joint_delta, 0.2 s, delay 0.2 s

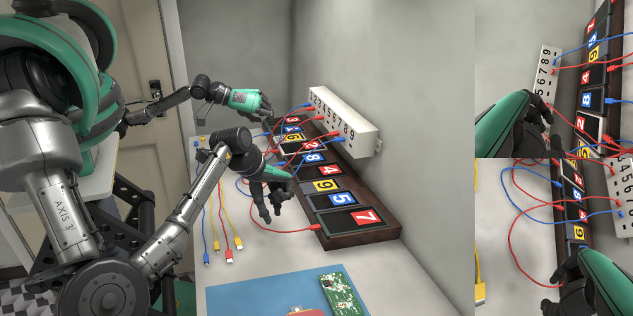R joints 15 48 -36 128 27 -79 3, 393 -182 935, 7 -37 -93, 76 63 -19, 14, tips 15 25 124, 15 66 125, 7 44 74, -10 40 66, -21 39 59. L joints -2 21 -15 126 10 -50 -31, 490 146 1007, 64 22 -73, -60 74 -30, 7, tips 17 -31 106, 18 -63 108, 6 -44 74, -10 -41 66, -21 -39 60. Torso joints 363. Base. Camera 209 -687 1418, 18 83 -52, 97 -25 -6

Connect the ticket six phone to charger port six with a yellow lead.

R495426389525231355626496t500503500i500499500m499500500r500501499l500500500 L397457584545433439591493t501498498i501505498m500500500r500500499l500501500 B500500500
